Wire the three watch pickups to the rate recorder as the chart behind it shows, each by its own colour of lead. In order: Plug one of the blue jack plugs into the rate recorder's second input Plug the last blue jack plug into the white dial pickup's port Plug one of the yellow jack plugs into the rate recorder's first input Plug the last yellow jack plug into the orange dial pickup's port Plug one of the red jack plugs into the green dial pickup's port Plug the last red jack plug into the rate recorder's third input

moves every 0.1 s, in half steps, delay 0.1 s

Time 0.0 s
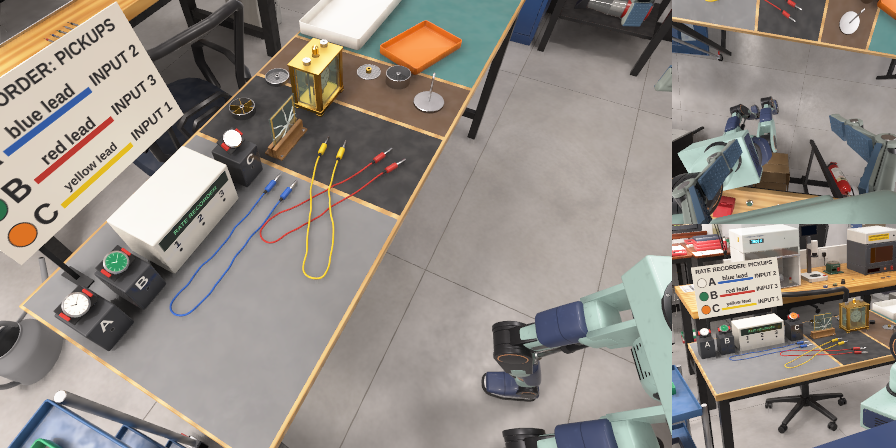C556 R607591380499600500509500600138e655524306

hold
R496500501
R477502500502502499500
R449506499507504498500
R414512496509506496500e450492503
R383522490509506496500e426490505
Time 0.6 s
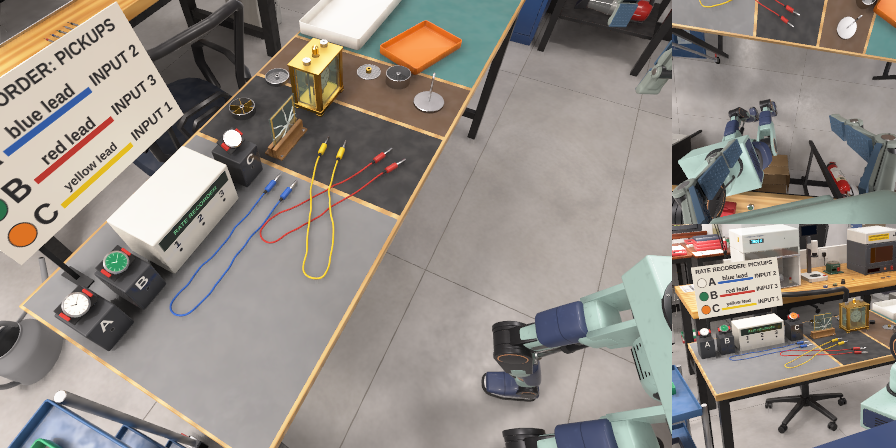C556 R593592379502600505512495599138e648523307

R359536479509508496500e414494511
R346554466508508500500e410500513
R340572450505508503500
R342586434501510504500
R353592422497508505500e412514520
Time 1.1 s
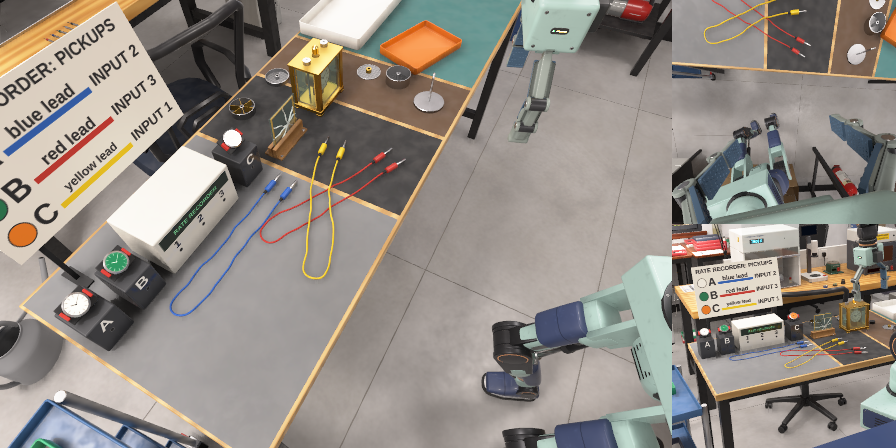C556 R555608368504600509520491598138e622524311

R375592416492508506500e425518524
R402584418490510508500e441518522
R427566431490508508500e455516515
R452544448492504506500e470510511
R476522473495502505500
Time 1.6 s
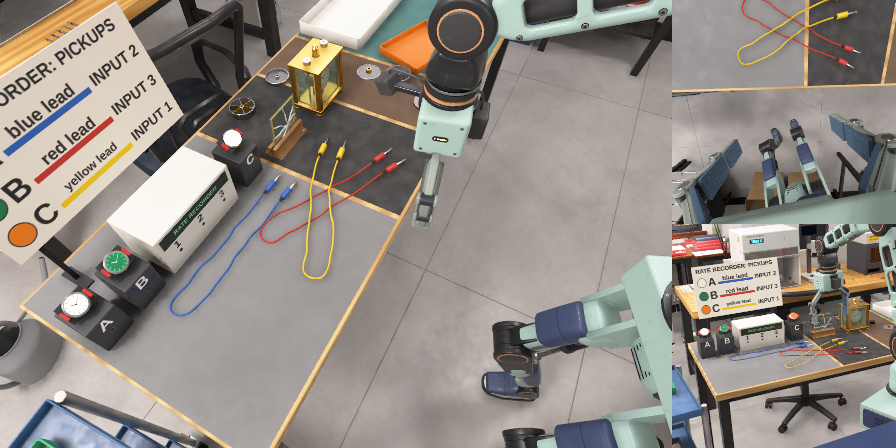C556 R530628349501600501527498596138e605528317

R494506492
hold
hold
hold
B502501498
B509503492
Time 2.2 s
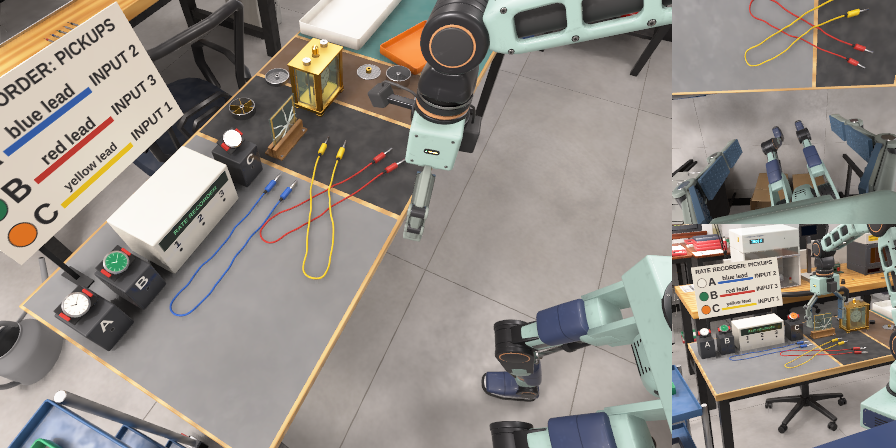C556 R529629348500600500527500596138e605528317

B520506481
B533510469
B544513460
B552515453
B557516447
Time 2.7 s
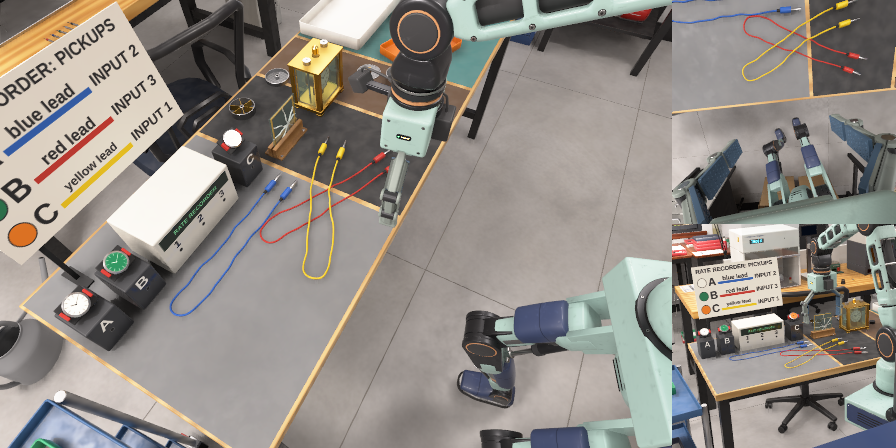C556 R516629358499600500539500592138e588528318

B560517444
B560517443
B559516444
B555515449
B547513457
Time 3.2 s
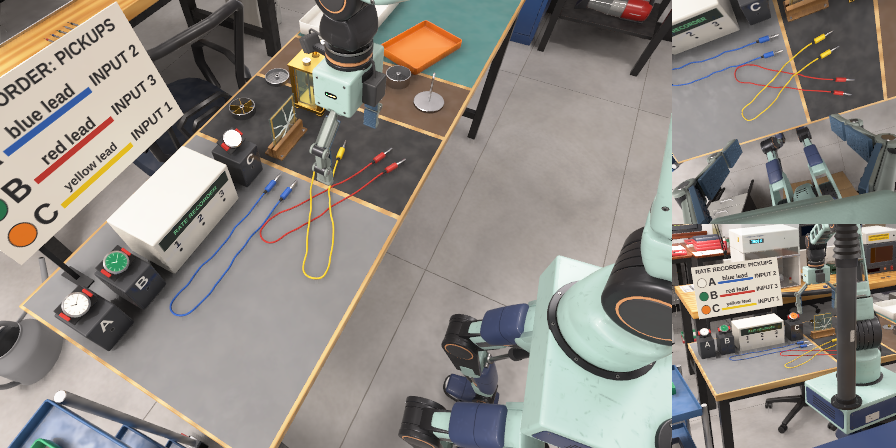C556 R497629379500600500557500582138e558528325

B537511465
B527508474
B515505486
hold
hold
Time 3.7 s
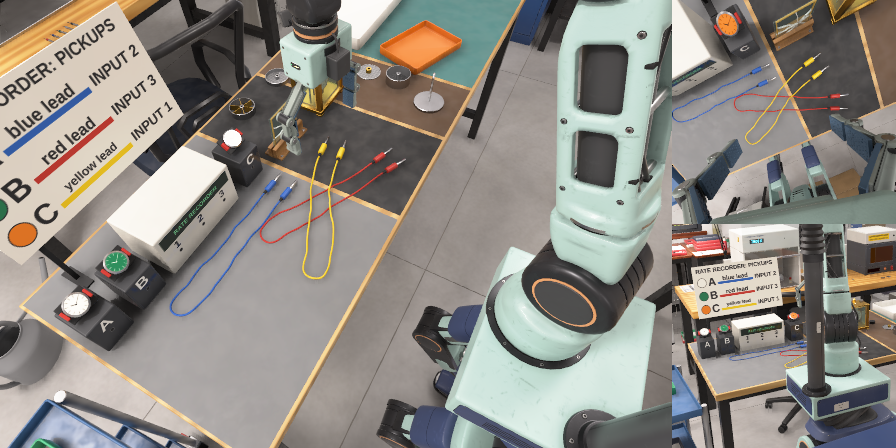C556 R490629389500600500564500577138e547528330

hold
hold
hold
hold
R489520501500516500460
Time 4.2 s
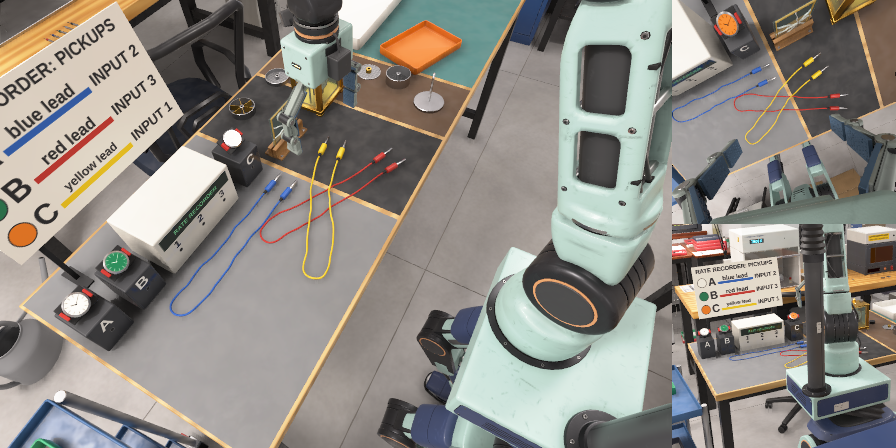C556 R491629388500600500565500576138e548528329

R478540505500532500460
R471552507500546500460
R471556507500556500460
R472554505500562500460
R472552505502564501460
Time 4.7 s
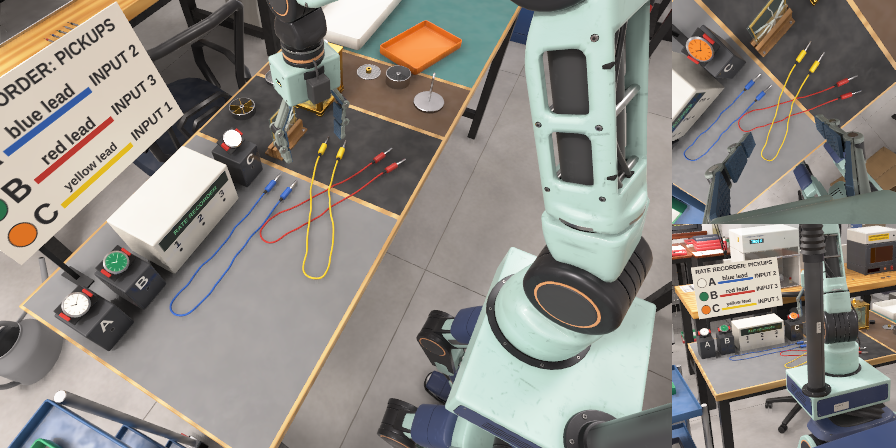C556 R484642390500600499591500542087e538533335

R474552506502564501461
R474550506502562501500
R471550507502562501500
R471552507502564501500
R471554507501562502500
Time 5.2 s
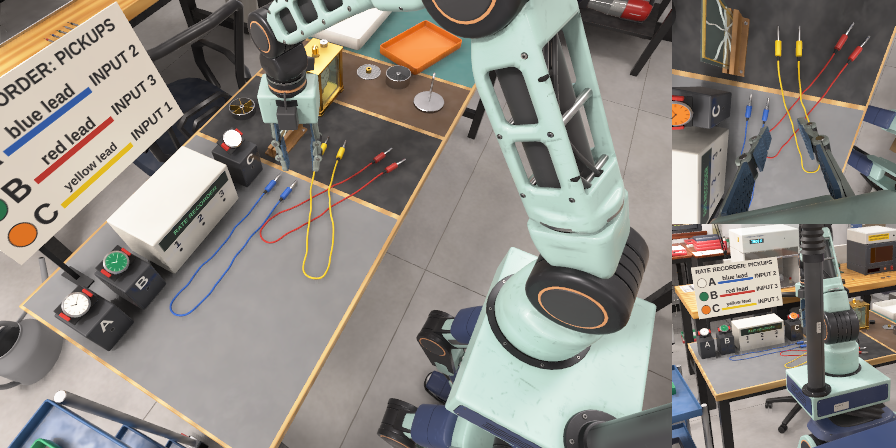C556 R476656392501600500598499483049e526540338

R467554506501556502500
R467552506500542500500
R469550506500528500500
R474544506501512502500
R476536504
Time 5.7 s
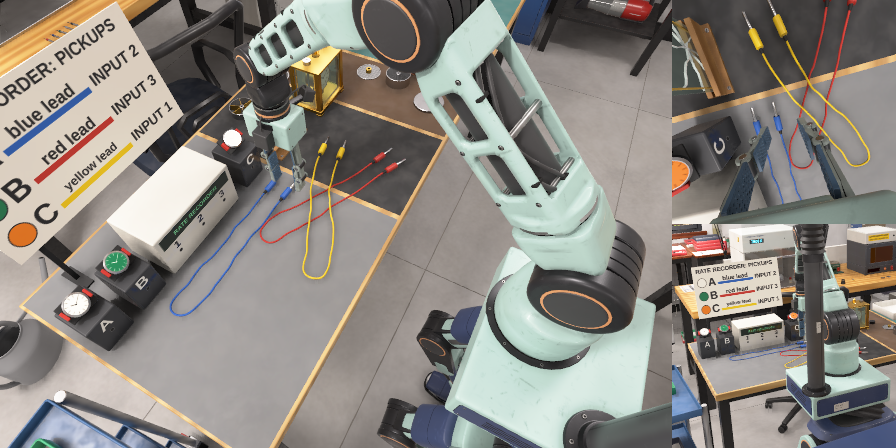C556 R467670393500600500587500450049e516550341

R485522502
R496508501500500500500
R502500501
hold
R500500500500500500480
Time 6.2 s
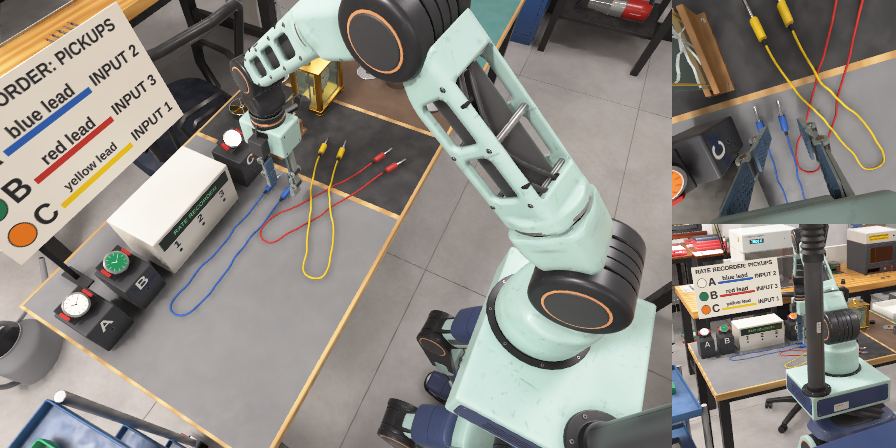C556 R466673394500600500587500450049e514552342

R500504500
R500508500500502500500
R502512501
R502512501502502501500
R502510501502502501500
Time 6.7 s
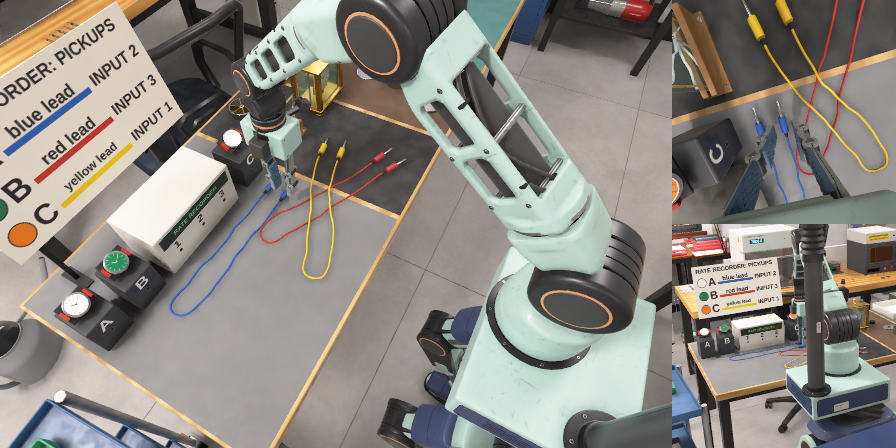C556 R466675394500600500586500449029e513553342

R500510500500502500500
R502512501500502500500
R500512500
R501510498
R500510500
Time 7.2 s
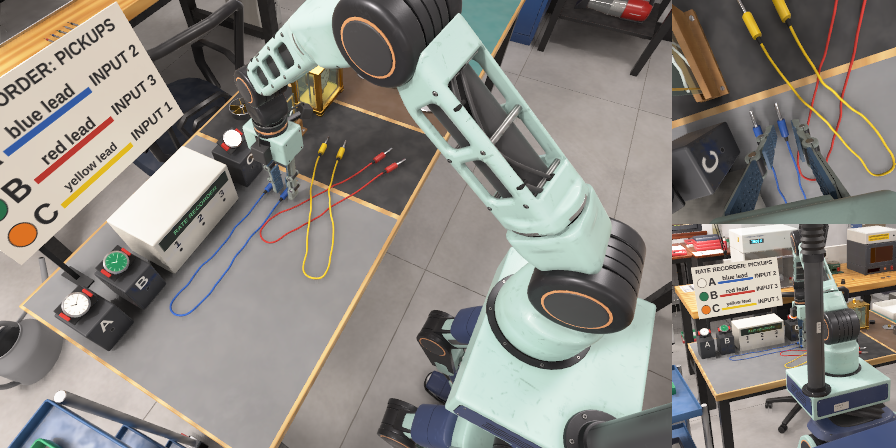C556 R466678394500600500585500448029e512554342

R500510500
R500510500
R500512500
R500512500
R500500500
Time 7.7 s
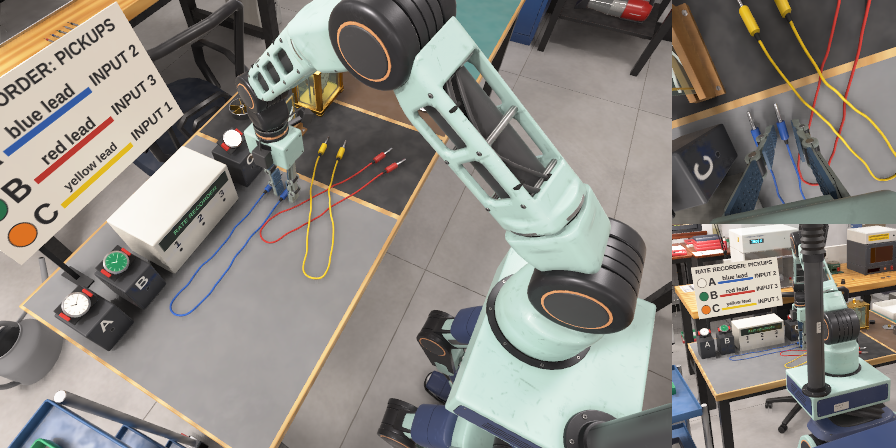C556 R466680394500600501585500448029e511555343

hold
hold
hold
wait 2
R500500500500500500471
hold
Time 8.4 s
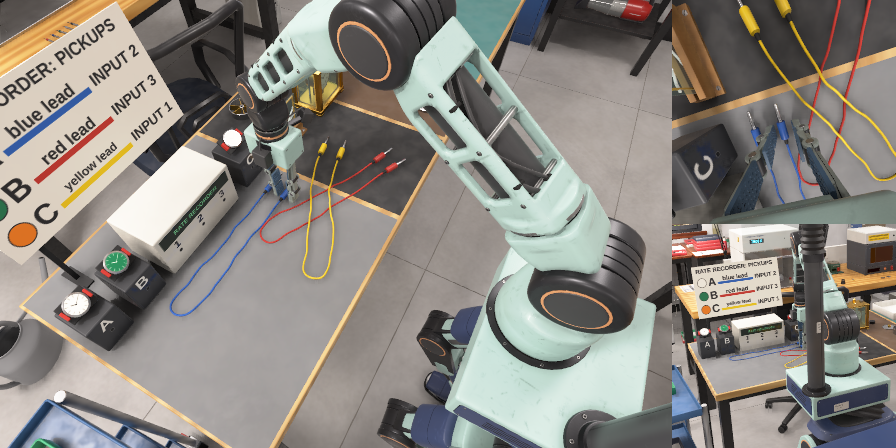C556 R466680394500600501585500448028e511555343

hold
hold
hold
hold
hold
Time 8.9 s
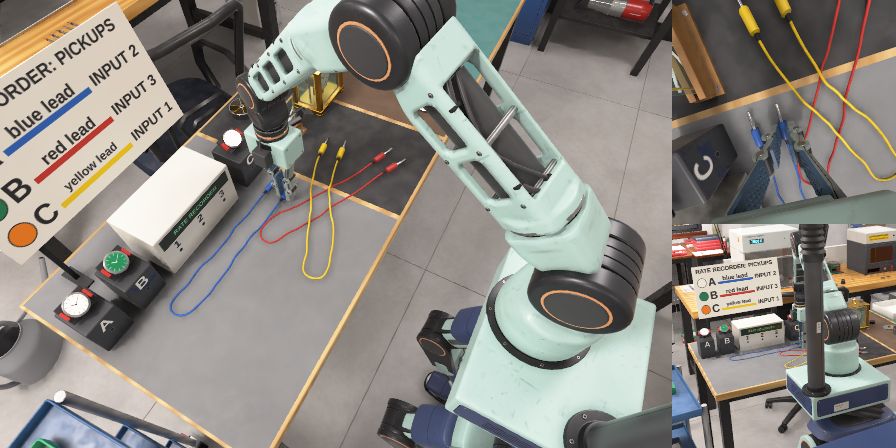C556 R466680394500600501585500448012e511555343

hold
R499482498500498500500
R498464493500492500500
R493450488500478500500
R488448482498462499500
R481454470498448499500
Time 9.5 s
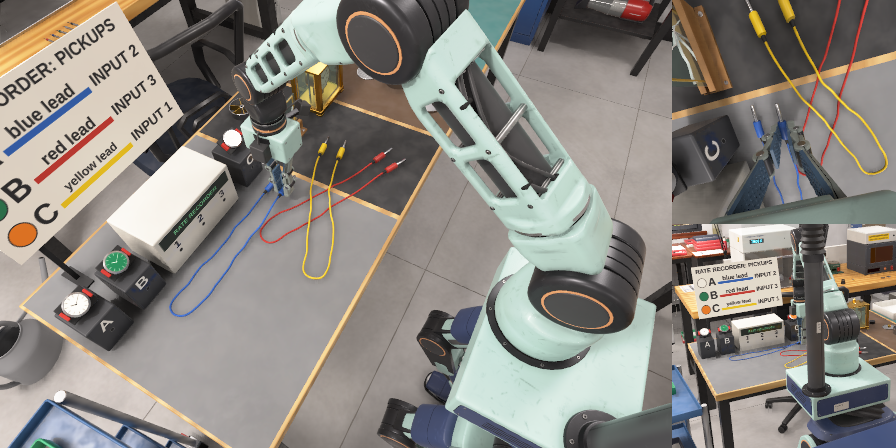C556 R465672392500600501591501459012e515550340

R475462460498442499500
R469478453500438500500
R468492450500436500500
R470500451498438499500
R470502451498438499500
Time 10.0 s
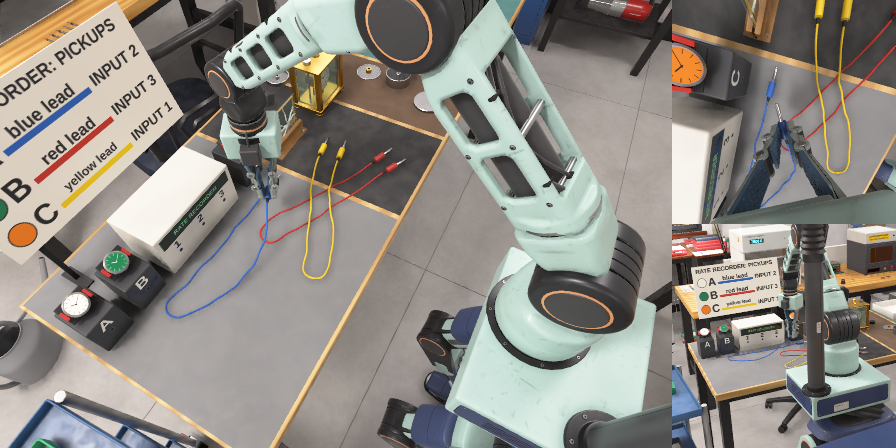C556 R457665379500600500598500520012e517547337

R470504451498438499500
R468504448500436500500
R466506448500436500500
R462508449498438499500
R457514460498444499500
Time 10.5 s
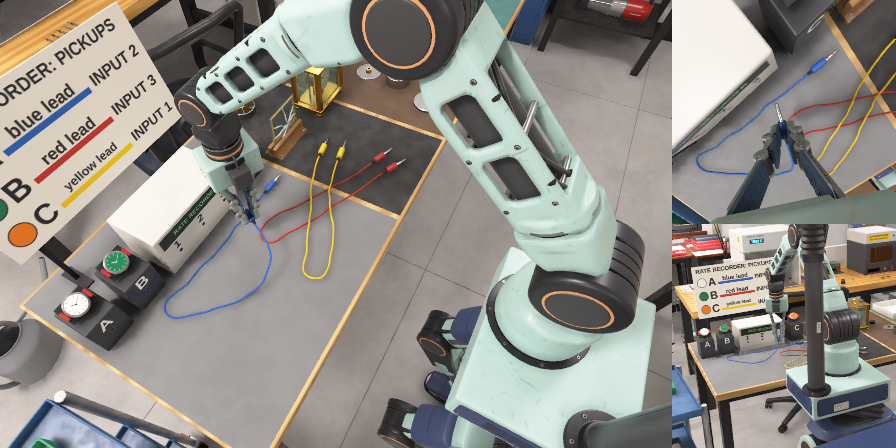C556 R449666366500600500573500568012e514549336

R453518473500454500500
R457522489499470502500
R468520502499486502500
R482512506499494502500
hold
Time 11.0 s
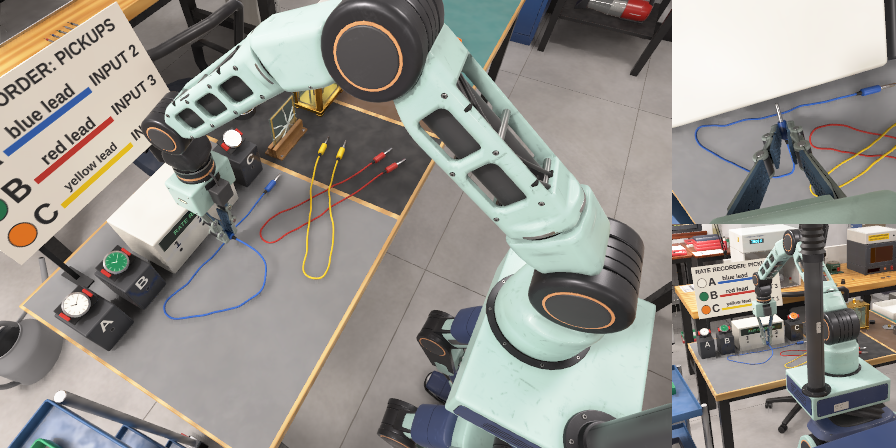C556 R439671362500600499549500587012e508555338

hold
hold
hold
R497498503
R494498507
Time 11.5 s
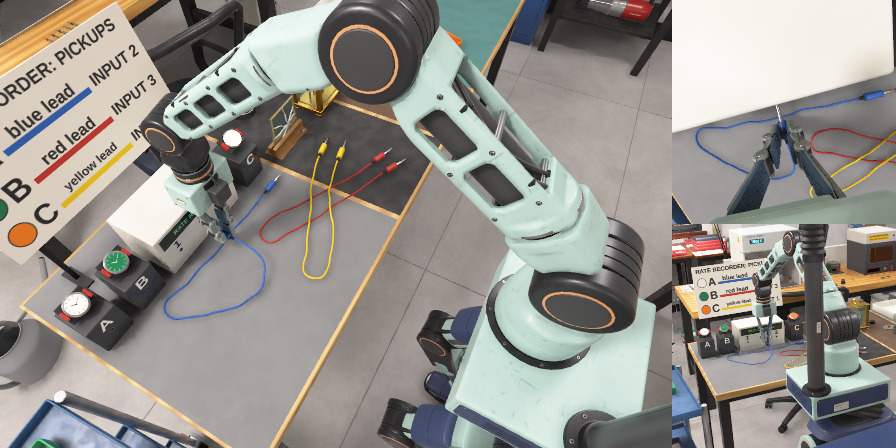C556 R438671362500600499549501587012e508555338

R492500506
R490500506
R490500506
R490500506
R490500506
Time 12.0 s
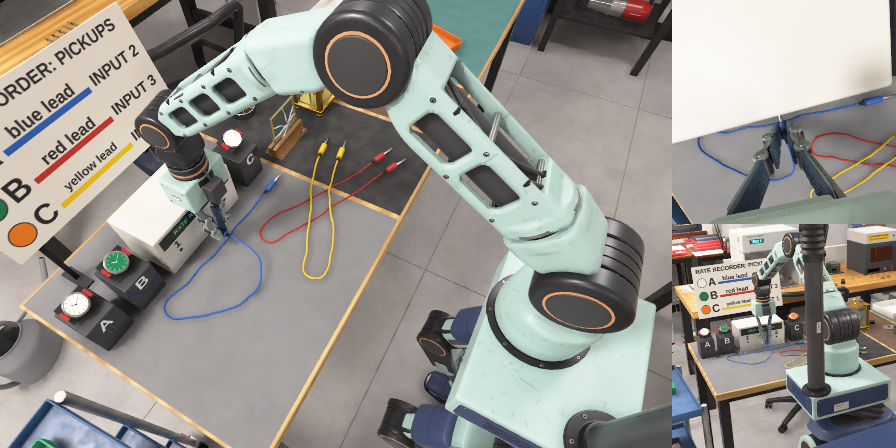C556 R436671363500600499549501587012e507558339

R487500509502500501500
R489502510
R492500508
R489500510
R487502511
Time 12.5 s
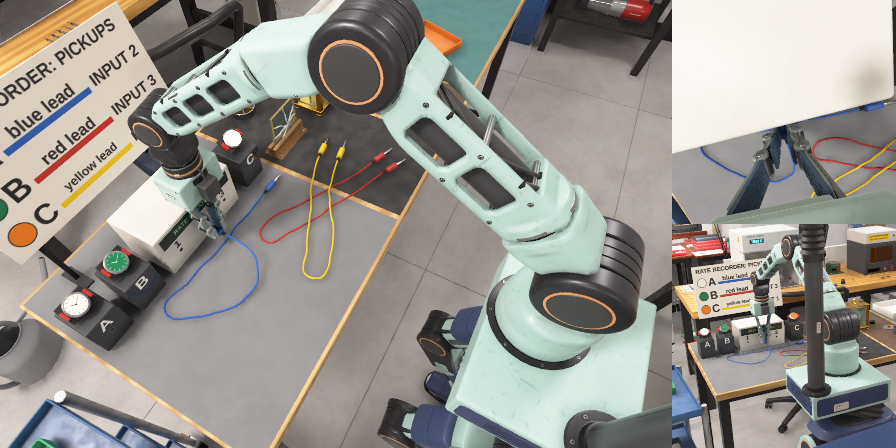C556 R433671365500600499548501588012e505560339

R487502511
R489502510
R484502512
R482502514
R479502515
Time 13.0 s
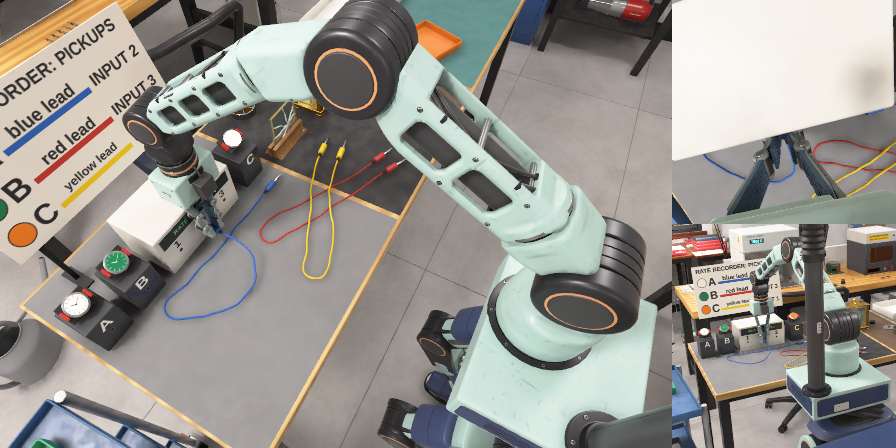C556 R431671366501600499549500587012e504562340

R477502517
R479500515
R480500513
R479500515
R475500516
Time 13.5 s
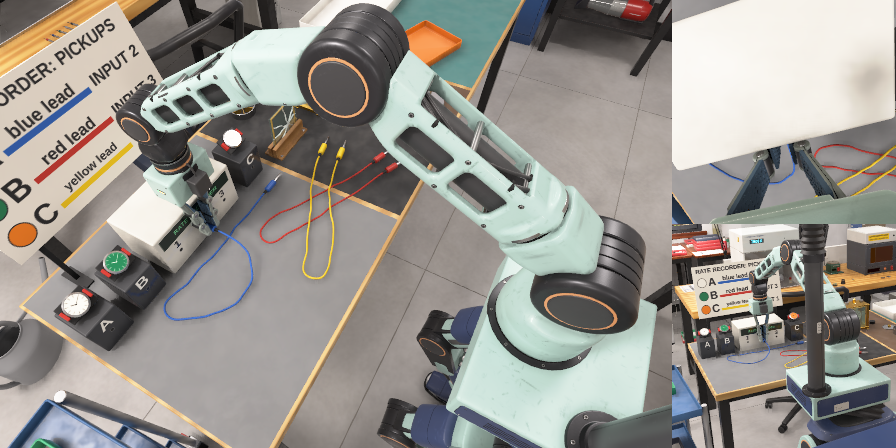C556 R430671367502600498548500587012e502565340

R498504501500500500500
R499502502503500503500
hold
R497500503
hold
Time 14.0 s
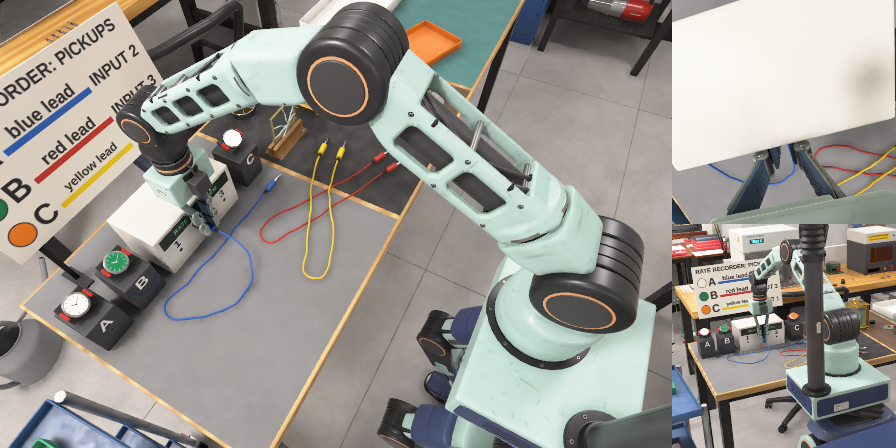C556 R430671367502600499548500588012e502564340

hold
R501500502501500504500
R504500501
hold
R504498501
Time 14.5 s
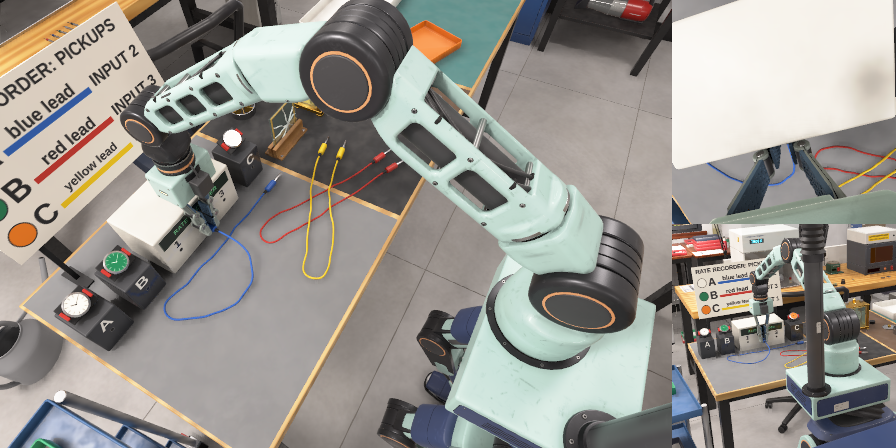C556 R430671367500600499548501588012e504562340

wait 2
R502498501501502498516
R499498502
R498498501
R498496499
R503488497
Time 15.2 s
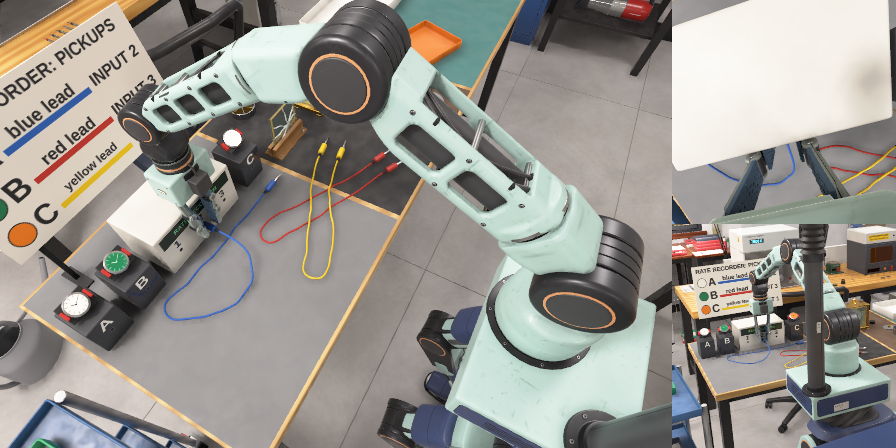C556 R429671367500600500549500587028e503563340

R509478496500502500500
R520472493500508500500
R533466492500516500500
R555464488500530500500
R570464492500542500500
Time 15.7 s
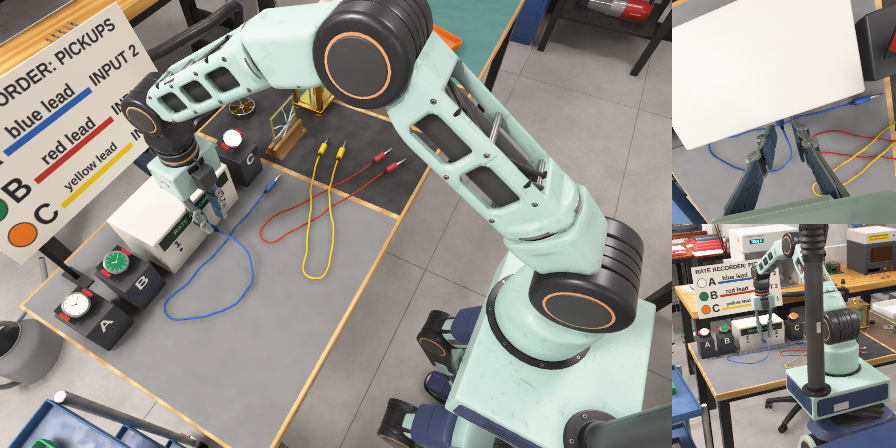C556 R439662365500600500563500577028e510553337

R567474511500556500500
R555486533500566500520
R545498549499568498500
R542506554499568498500
R537512557501568498500
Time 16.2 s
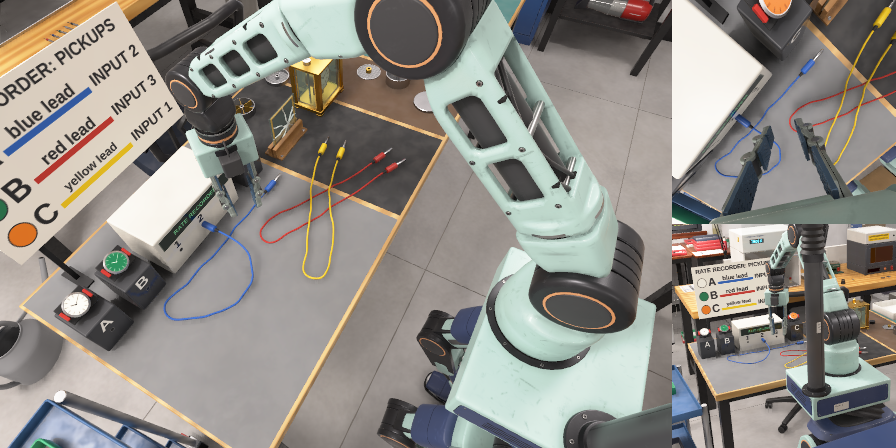C556 R453660375500600499596500526048e517546335

R534516559501568498500
R529520563500568500500
R524526566500568500500
R515530562502564501500
R502530554502556501500
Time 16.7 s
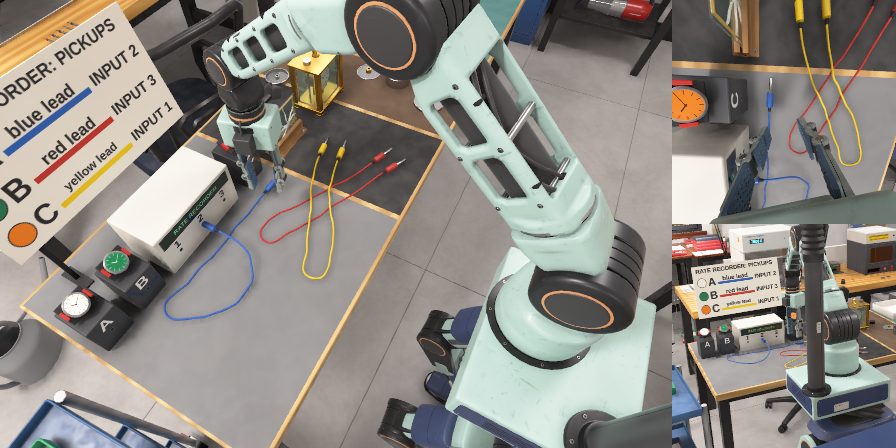C556 R459667392500600499593500464048e514551340

R492528547502540501500
R487526540500522500500
R492516523500510500500
hold
hold
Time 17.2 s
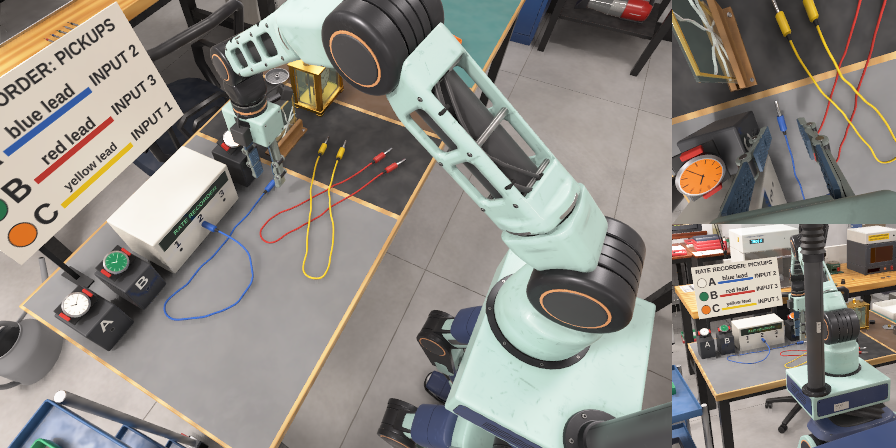C556 R457671399500600499587499450048e510558345

R498500499
hold
R498510499502500501480
R498526501502502499500
R497540503502504499500
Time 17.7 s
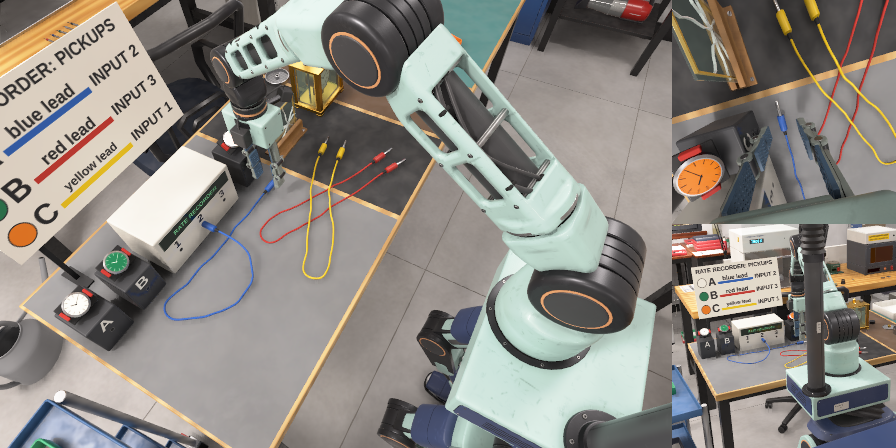C556 R457675399501600500586499449029e509560345

R497540503
R500528500
R500512500
hold
hold
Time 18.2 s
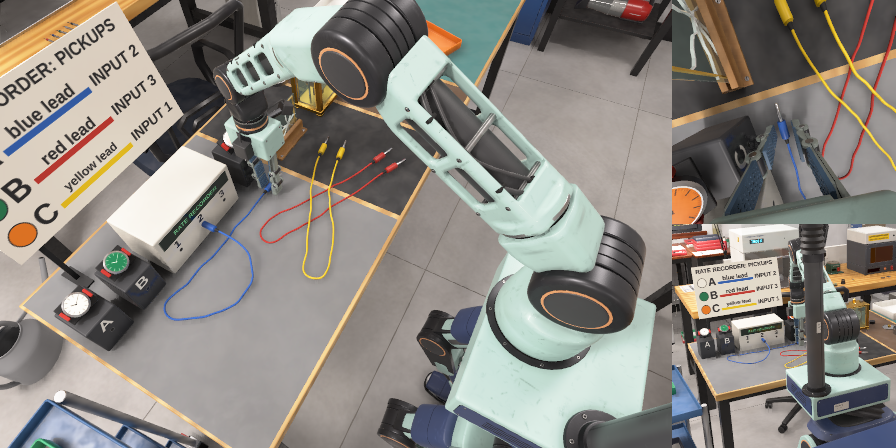C556 R456680399500600500586500449028e507563346

R500500500500500500472
hold
hold
hold
hold
hold
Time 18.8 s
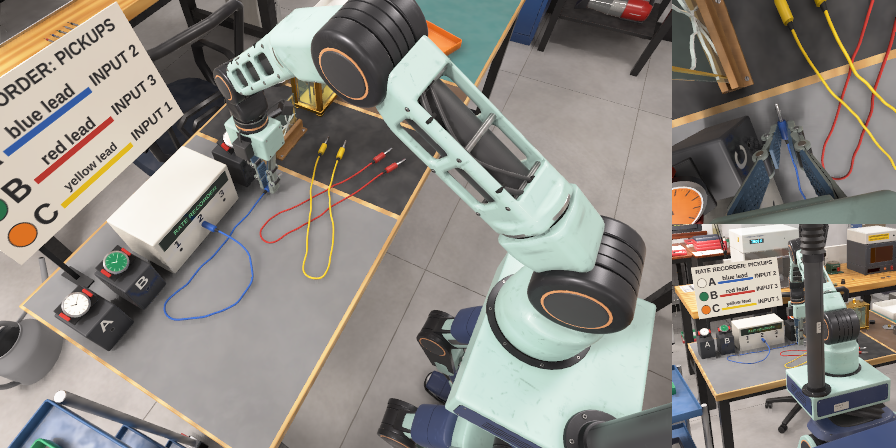C556 R456680399500600500586500449012e507563346

hold
hold
R499478498500498500500
R494452490500494500500
R488428474500482500500
R479420455500470500500
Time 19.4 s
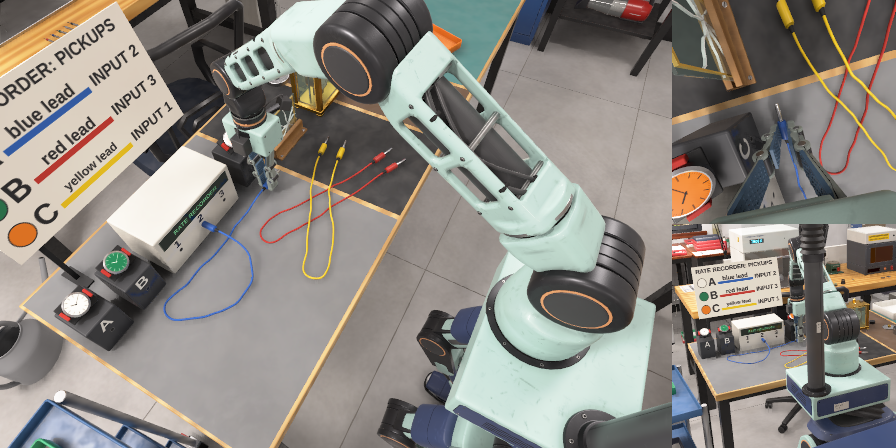C556 R456673398500600501588500452012e509558343

R462442424500460500500
R447474395500452500500
R440498381500444500500
R439504378498440501500
R441506379498438501500
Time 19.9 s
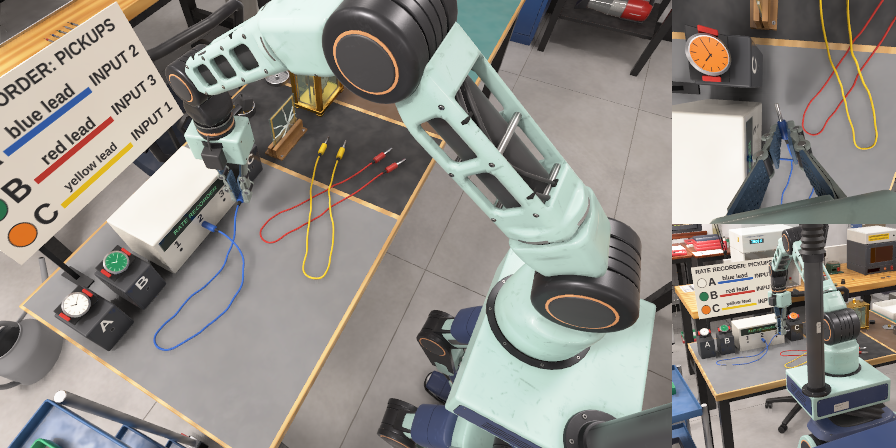C556 R443663373499600501600501494012e509551331

R442506381498438501500
R443506379498438501500
R443506379498438501500
R440506381498438501500
R441506379498440501500
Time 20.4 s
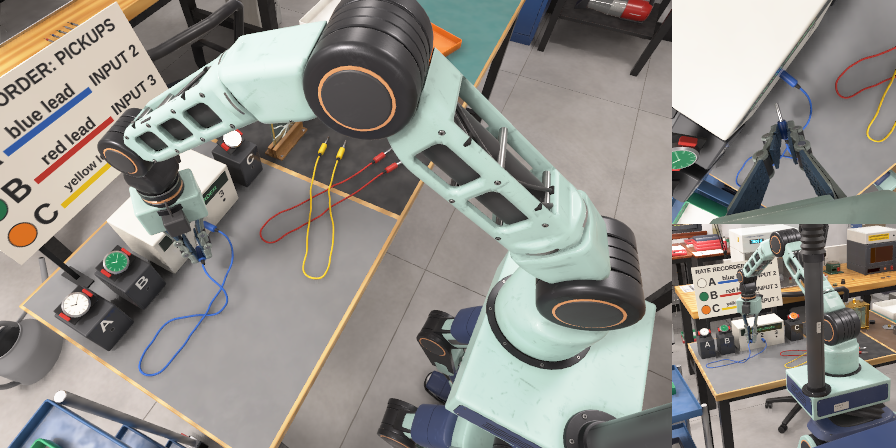C556 R426665337498600499583502556012e503555321

R442506381498446501500
R443506386497452503500
R447512403498460501500
R449518425499470502500
R457522458499482502500
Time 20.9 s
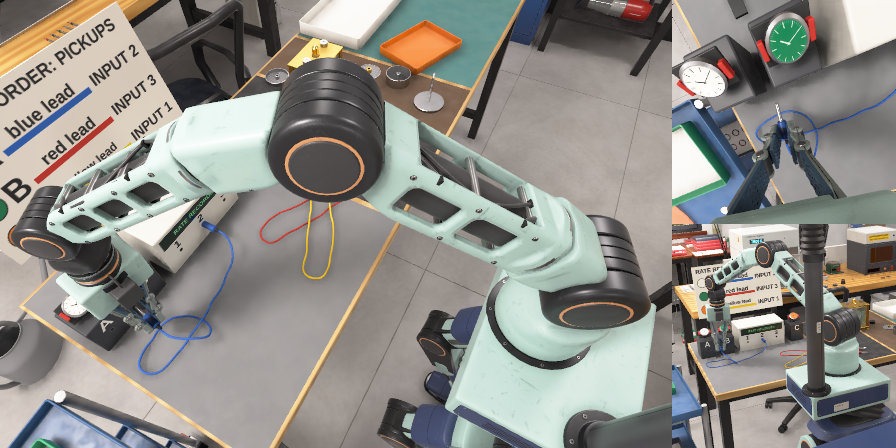C556 R411668309499600497552503585012e494566312

R469524486499492502500
R483516502
R493506502
hold
hold
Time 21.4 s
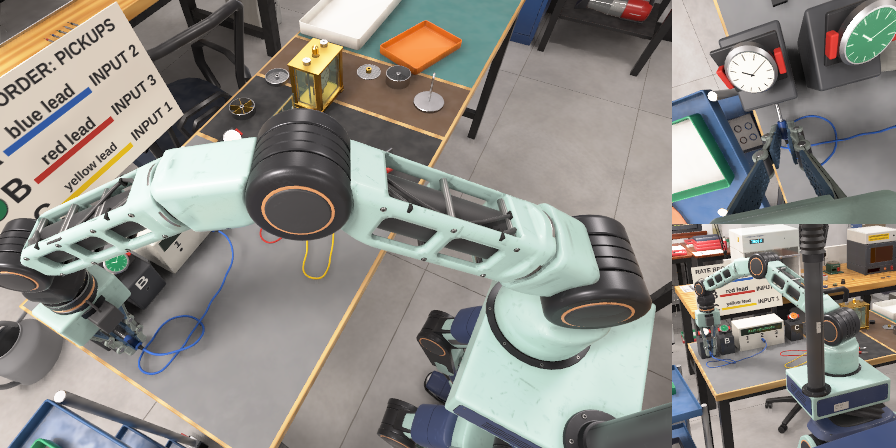C556 R407671307498600496549504587012e490572311

hold
R499500502
R495500503
R493500504
R491500504
R490500506
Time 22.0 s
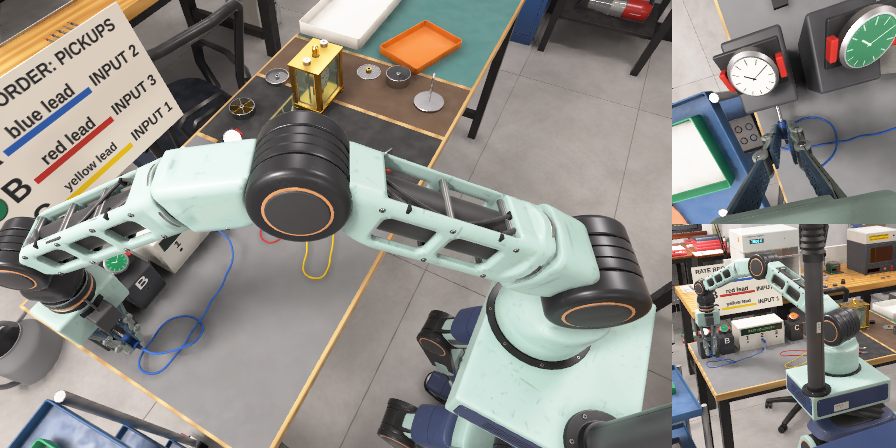C556 R405671307498600496549504587012e490573311

R490500506
R490500506
R490500506
R490500506
R488500507
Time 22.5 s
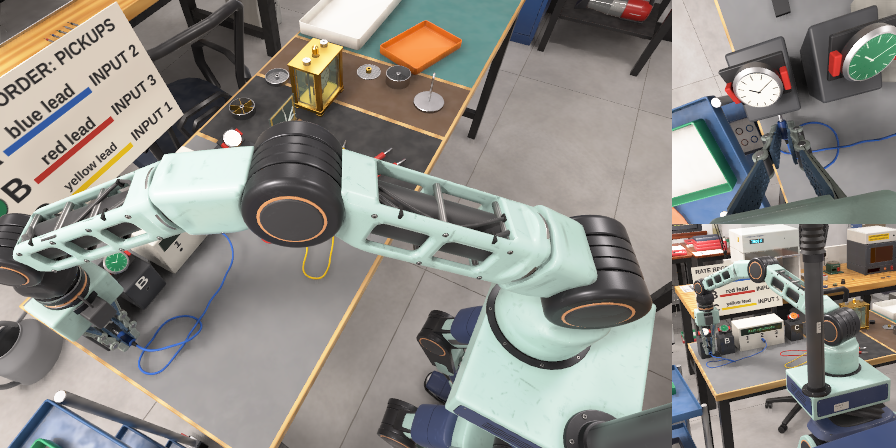C556 R403671309499600496549504587012e488577312

R485500509
R485500509
R488500507
R483500510
R480500511
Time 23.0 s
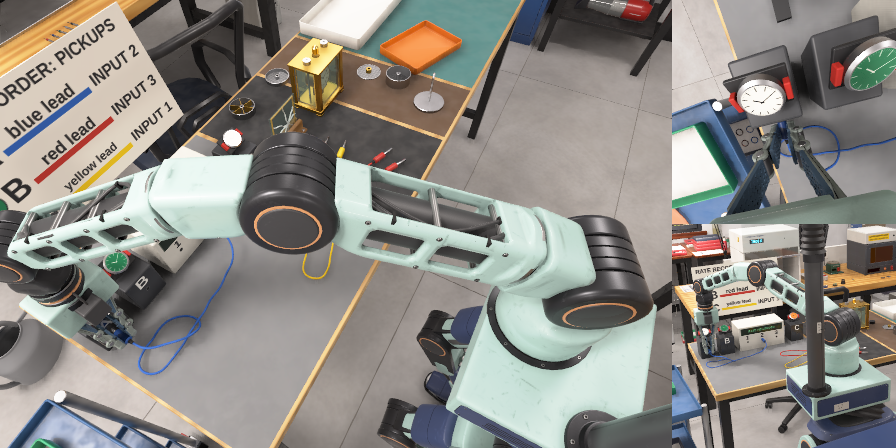C556 R402671309499600496549504587012e487581312

R478500513
R474502514
R474500514
R476500514
R476500514
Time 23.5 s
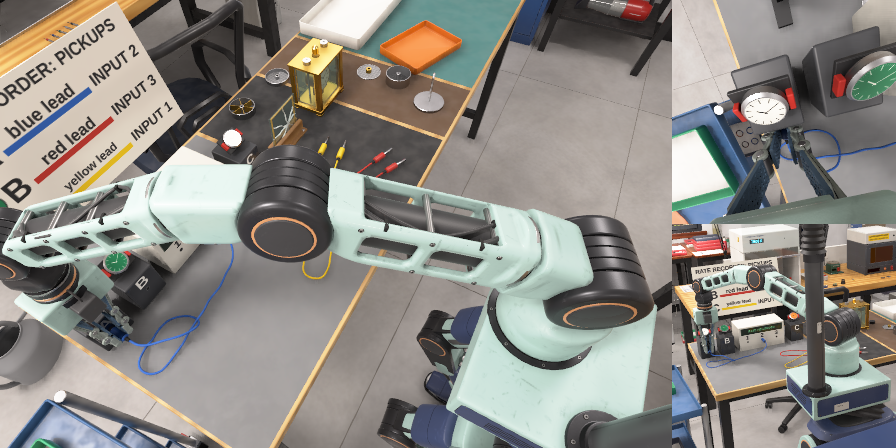C556 R399671311500600496549503587012e485585312

R474500514
R498502501500500500500
R498502501501500504500
hold
hold
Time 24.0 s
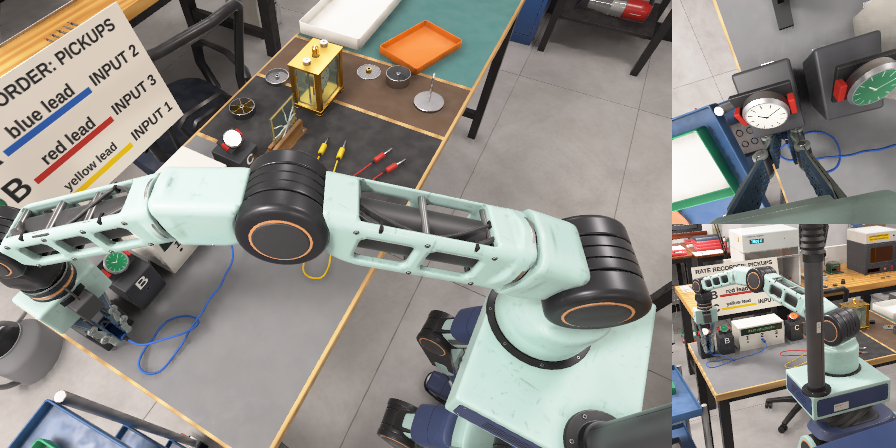C556 R399671311499600496549504587012e485584313

hold
R498500501
R498500501501500502500
R500498500
R502498499501500502500
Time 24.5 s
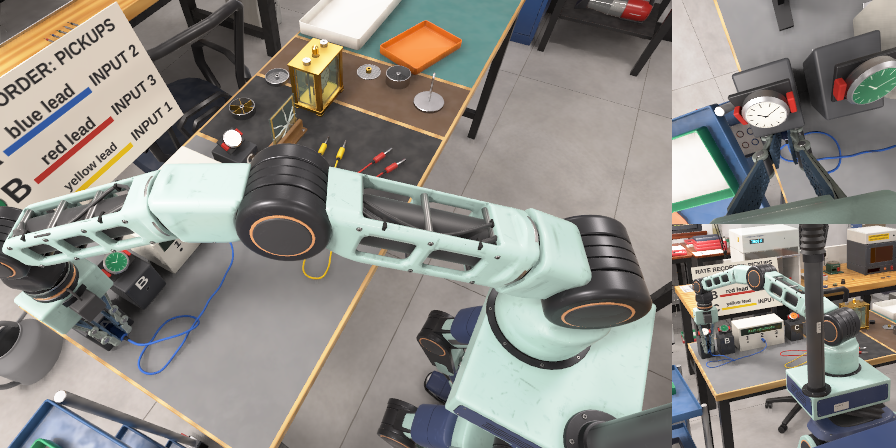C556 R399671311499600496549504587012e486583312

R504498499
hold
hold
R500498500501500498516
R499500502
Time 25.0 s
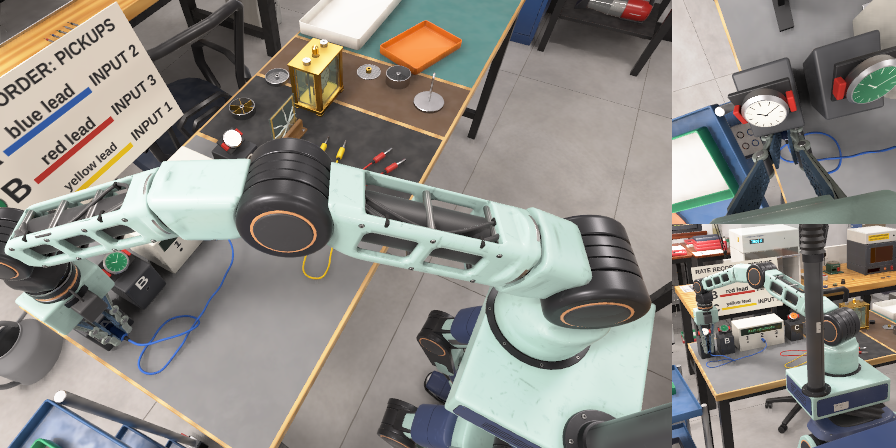C556 R399671311499600497549504587014e486582312

R498498501
R500496500
R509480496
R519462497500502500500
R538446514499508502500
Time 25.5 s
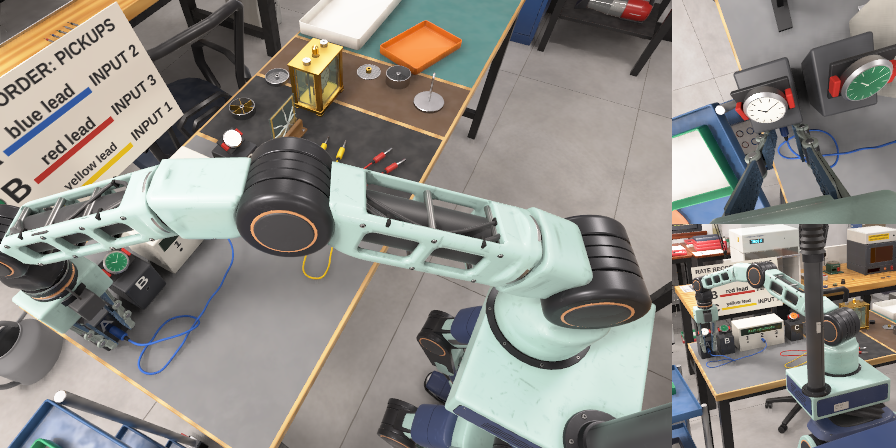C556 R402665311498600497550504587028e487578312

R554444537500516500500
R567462569501524498500
R573484592501528498520
R574498604501530498500
R573498606501532498500
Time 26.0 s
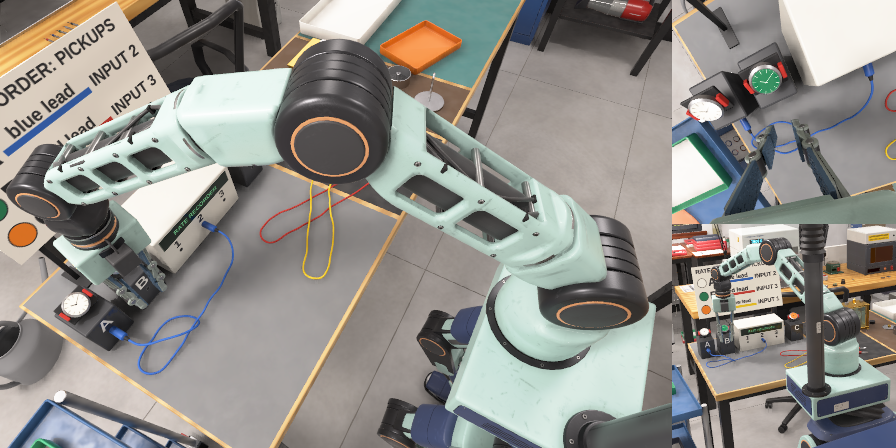C556 R419659330497600498567503574028e501557320

R574500604501536498500
R573500606501538498500
R573498606501538498500
R574498604501538498500
R574500604501540498500
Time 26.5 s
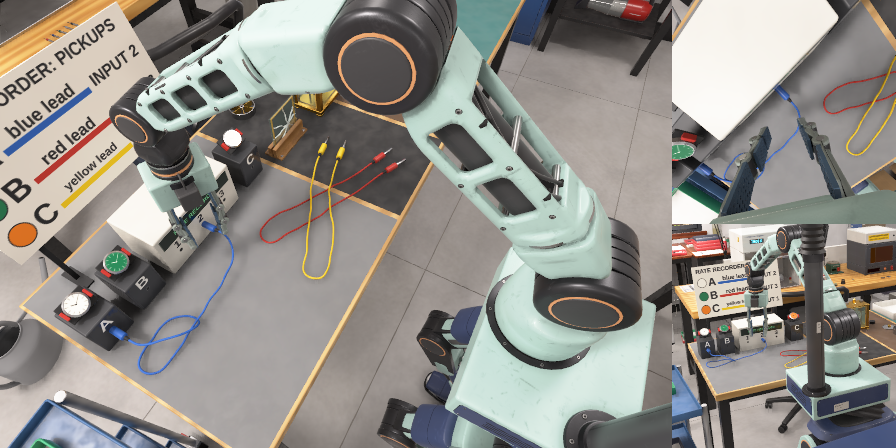C556 R439658359498600499589503546048e512548330

R575500607501540498500
R575500609501540496500
R575500607501540496500
R574500604501540498500
R573500606501538498500
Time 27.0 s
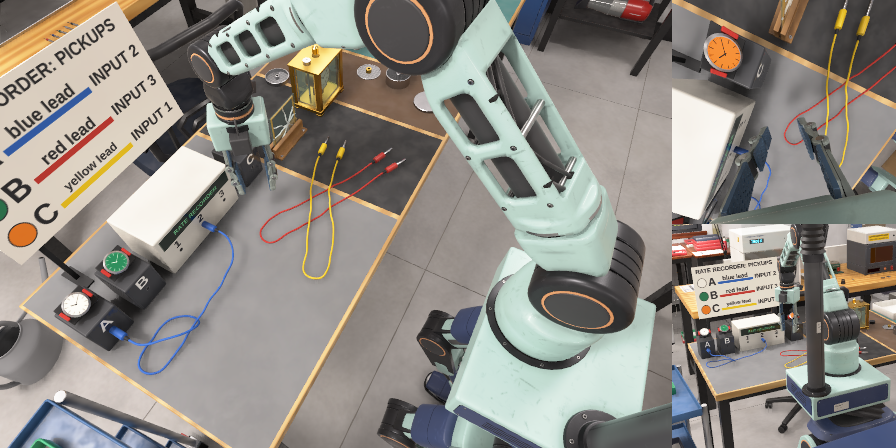C556 R459659388499600499600501510048e518547339

R573500606501536498500
R574502604501534498500
R574506604502532499500
R569514599502528499500
R557532581501524498500
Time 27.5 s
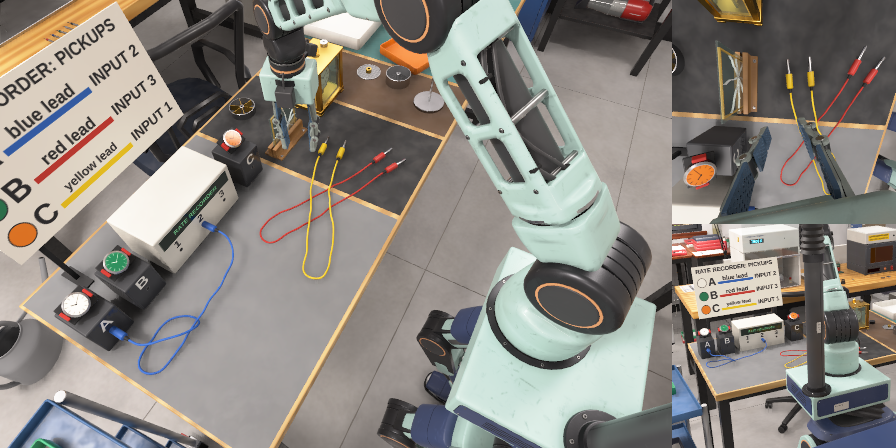C556 R479660417500600499598500478048e522552352

R544548561500518500500
R529552539502512501500
R517542523502506501500
R506524510
hold
